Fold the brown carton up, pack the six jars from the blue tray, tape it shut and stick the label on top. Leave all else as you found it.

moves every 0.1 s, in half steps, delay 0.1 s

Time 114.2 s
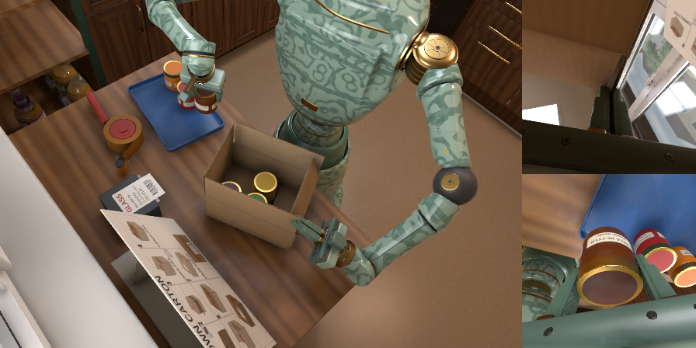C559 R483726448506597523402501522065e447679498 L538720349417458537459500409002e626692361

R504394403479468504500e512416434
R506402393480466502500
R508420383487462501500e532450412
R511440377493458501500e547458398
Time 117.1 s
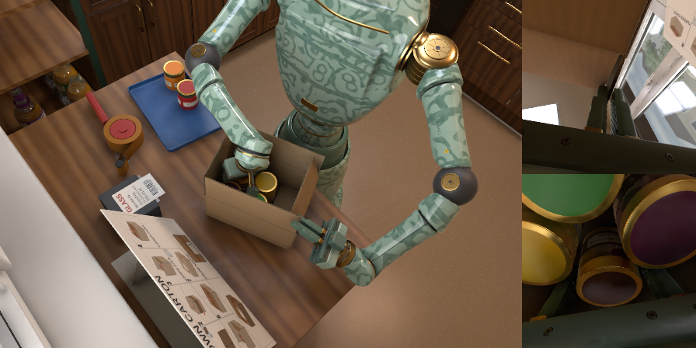C559 R509753397490597524408500462075e481695448 L539719349417458537459500409025e626692360

hold
R499498501
R499462501
R499412501
R501380501 L511492500
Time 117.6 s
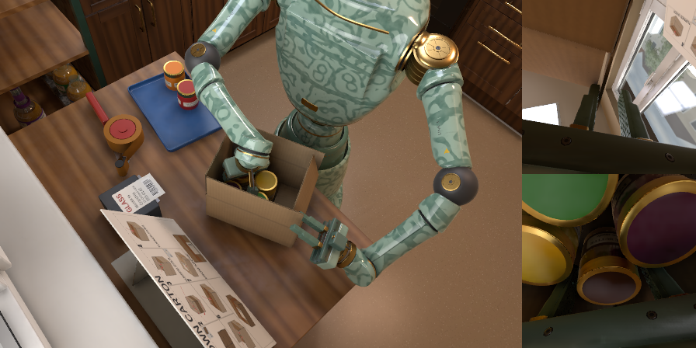C559 R509748397490597523408500462075e479689447 L539719349417458537459500409025e626692361

R501370501501500499500 L527480494
R496370501 L536472494479494498500
R490374501501502499513 L535472500452484496500
R467392500492512497500 L532474502432478495500
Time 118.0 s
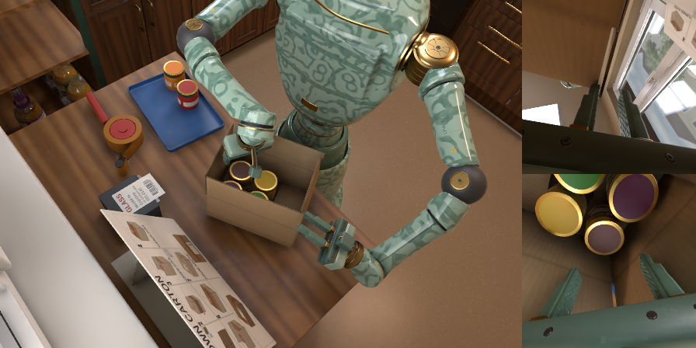C559 R508722397490597524408500462076e477669447 L544716348416463538462491408025e635686360

R442416500479526495500 L531476504425476493500
R418444506471538492500 L530476505422476493500
R405468515465544492500 L530478505422476493500
R414494543473544495500 L532480505425484491500
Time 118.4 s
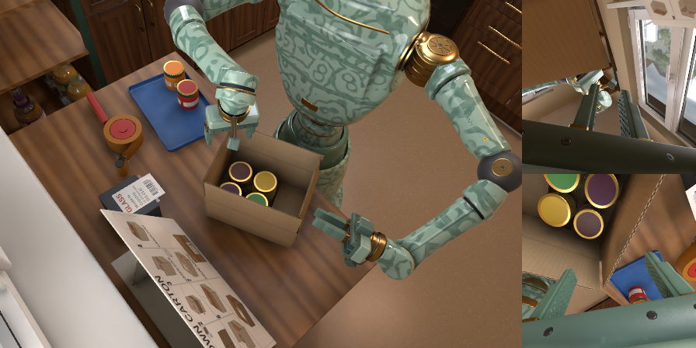C559 R495706397498600509402500482088e463664460 L551711348408487536477444421025e652677365

R434514573487540498500 L535484508427496484500
R453528599497538500500 L539488513430512475500
R464536613501538499500 L541492514436524467500
R469544619503538500500 L542496515438530460500e519474515
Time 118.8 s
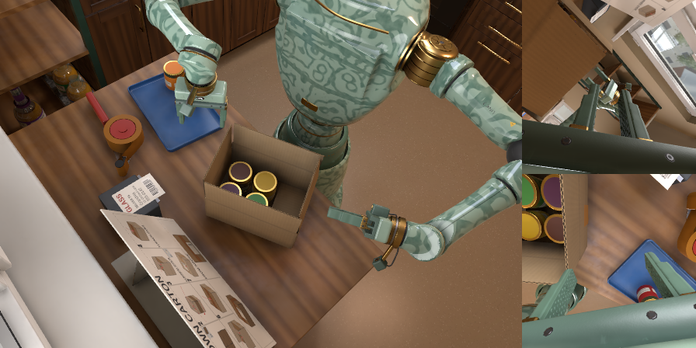C559 R482708410500600499400500508088e453667476 L557708349407514535470416454025e662672370

R471546621504538499500 L545500516436532458500
R472548622510536496500 L548500513436532458500
R473552624517532492500 L548498510439532458500
R474554621522528488500 L549498509438530457500
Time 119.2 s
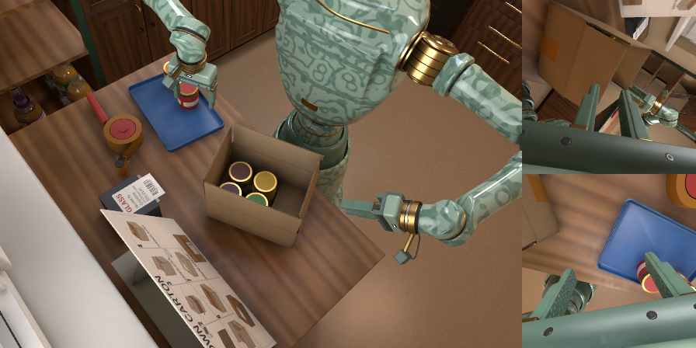C559 R475719439502600502407501538088e445672507 L568707352429560536439421510025e667665374

R474556621523526487500 L549498506438530457500
R475554622523526489500 L537496504457522469500
R475554622523526489500 L517498503482510484500
R482540586517520492500
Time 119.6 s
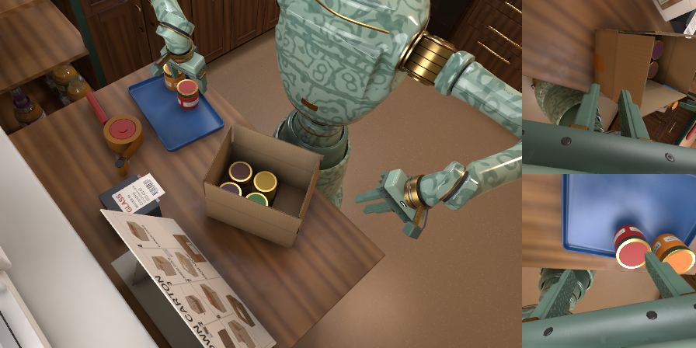C559 R469731464512598515417501556088e448676529 L576706353451585519428448546025e668662375

R492518538
hold
hold
hold
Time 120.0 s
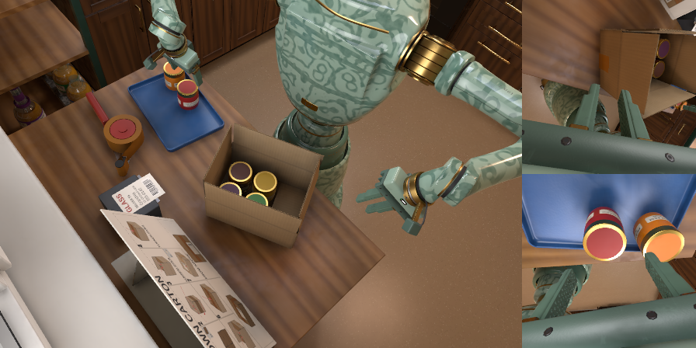C559 R467734471516597520421500561088e449676532 L577707353452586520428449547025e668662375

hold
hold
R500500500
L499500501
hold
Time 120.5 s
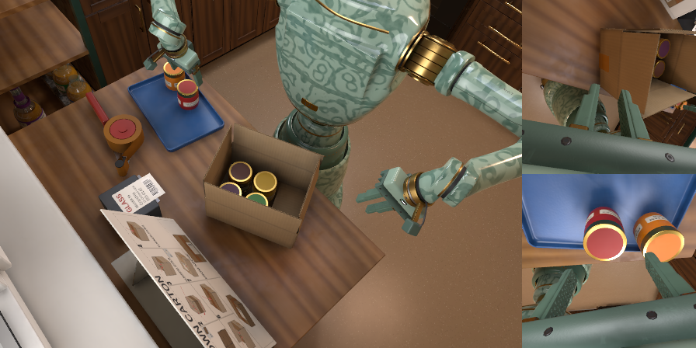C559 R467735471515597520421500561088e449676532 L576707353452586520427449546025e668662375

hold
hold
R503532500500498500500
R503562500500496500500
R503570500500496500500
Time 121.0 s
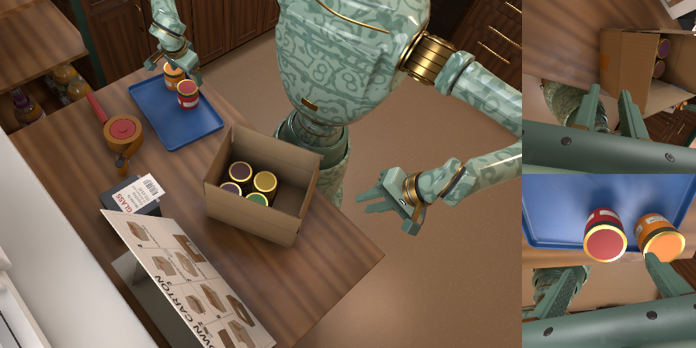C559 R467739471515597520420500560088e449678531 L576707353452586520428449546025e667662375

R501564499500496500500
R501556501
R501548501
R500528500
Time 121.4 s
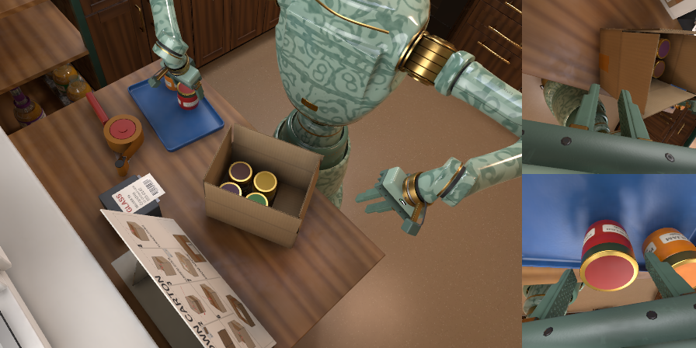C559 R468752471515596521419500559088e449683529 L576707353452586520427449546025e667662375

R500508500
hold
R501498501500500500460
R500500500500500500460 L501500501
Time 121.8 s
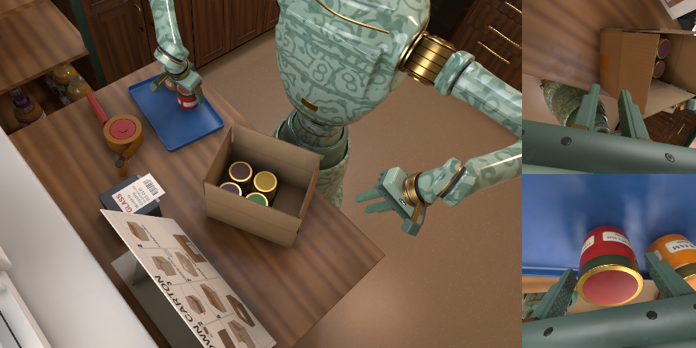C559 R468755471515597521419500559088e449683529 L576707353452586520428449546025e667662375

R500500500500500500460
R501500501500500500460
R501500501500500500490
R501500501500500500490
R501500501500500500490
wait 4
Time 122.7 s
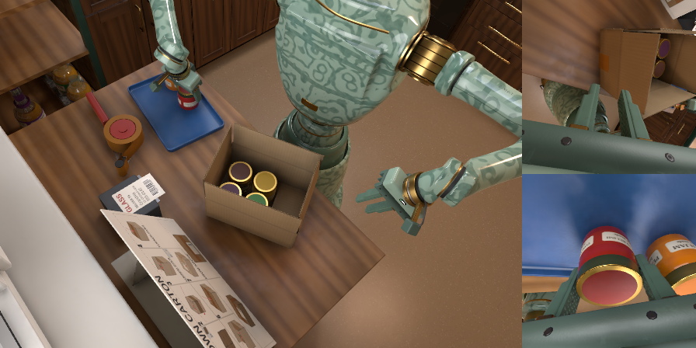C559 R468755471515597521419500559065e449683529 L576707353452586520427449546025e668662375

R500444500
R500388497
R503366486499502501500
R507374472499504501500
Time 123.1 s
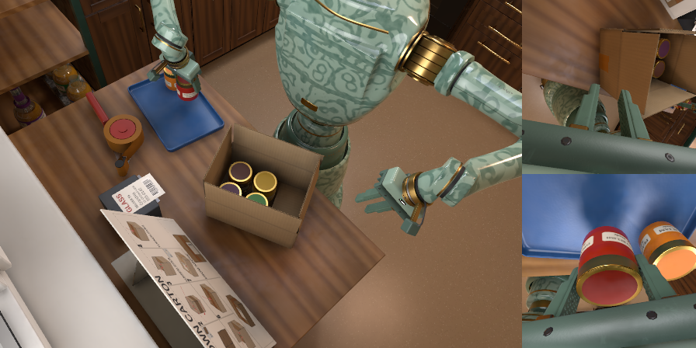C559 R468737470515597520419500559065e449677531 L576707353452586520428449546025e668662375

R513390444496508504500
R518402417491514508500e485456426
R523412399488518511500e487454413
R526416390487520512500e495450404
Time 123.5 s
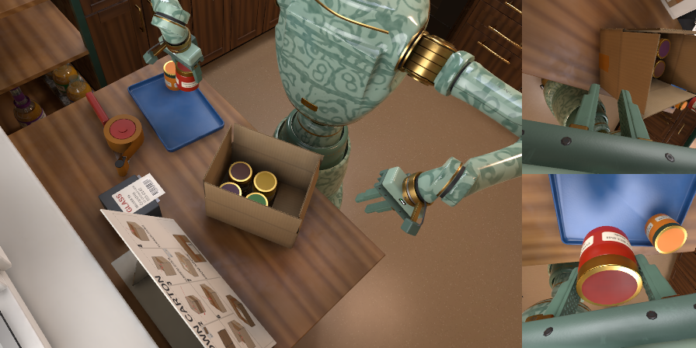C559 R471718458512598515424499565065e446671522 L576707353453586520427449546025e668662375

R529426388487520509500e503452398
R529436382488522508500e512452396
R529448379493522507500
R532458376496524504500
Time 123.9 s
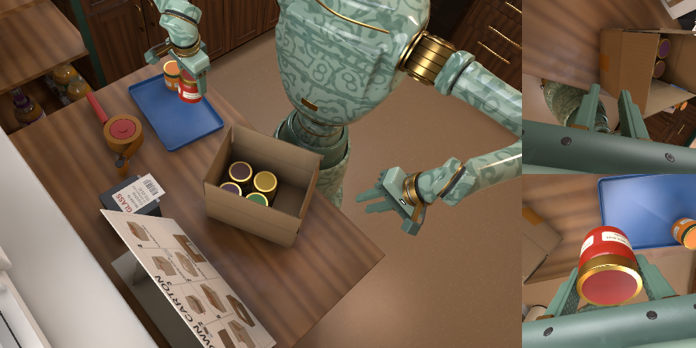C559 R477703430507600507436499577065e448659494 L576707353453586520427449546025e668662375

R539468378496524501500
R548476384497522500500
R567482399499518499500
R588488415499514499500
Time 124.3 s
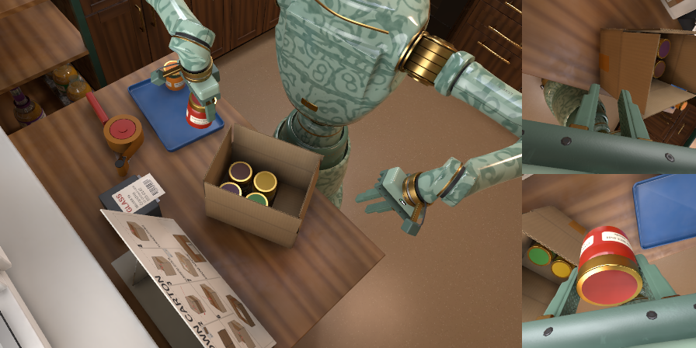C559 R488698406508599506449499586065e458653471 L576707353453586520427449546025e668662375

R608494431499510499500
R622498443499508496500 L501498501
R626498447500506494500
R626500447500506494500
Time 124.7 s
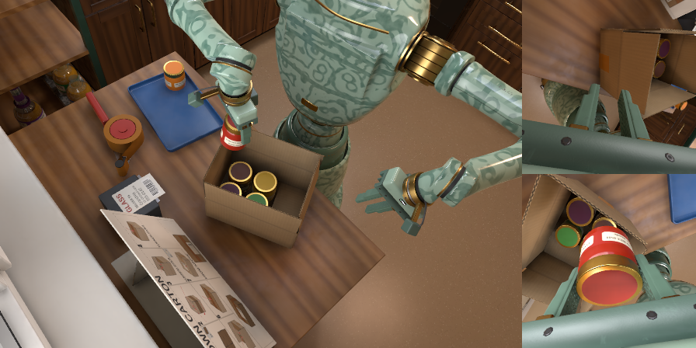C559 R512697393511599506455500589065e473651454 L576707353453586520427449546025e668662375

R626502447500508494500
R619510451500508494500
R587542467502504493500
R554580482502502490500
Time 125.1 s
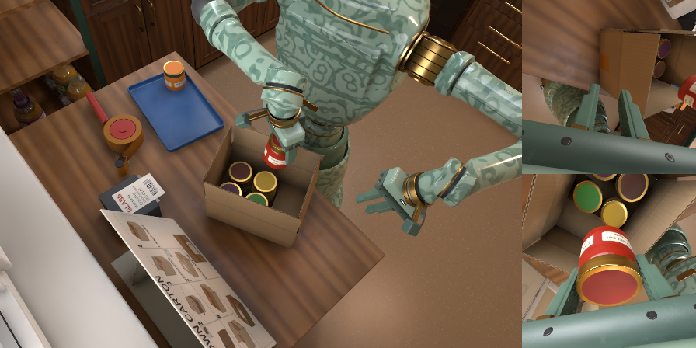C559 R534700384514599507459499591065e487651443 L576707353453586520427449546025e668662375

R527610494503502489500e500572486
R520626501503500489500e496582490
R518632505503500492500e497588494
R520632506502500493500e504588493
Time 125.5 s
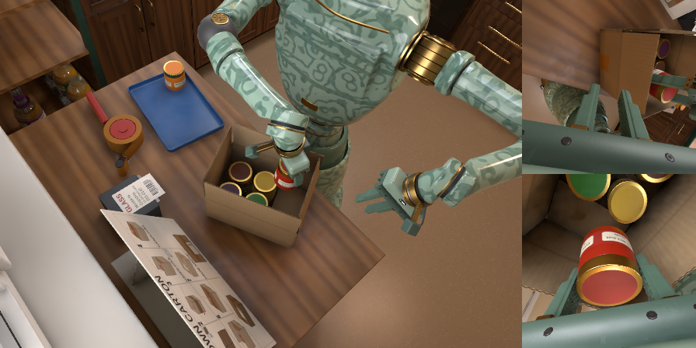C559 R541723383521597510459500591065e490666439 L576707353453586520427449546025e668662375

R511626503
R503616503
R498586504
R498554504
